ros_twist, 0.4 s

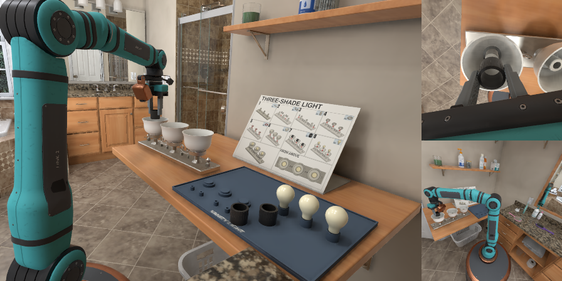R 361 534 969, 0 0 -100, 72 -70 0, 42. Base. Camera 299 -630 1156, 26 93 -26, 96 -26 5

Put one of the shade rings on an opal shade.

twist: {linear: {x: 0.001, y: 0.001, z: -0.070}, angular: {x: 0.00, y: 0.00, z: 0.00}}
gripper: {position: 0.032}
cmd_vel: {linear: {x: 0.000, y: 0.000}, angular: {z: 0.000}}
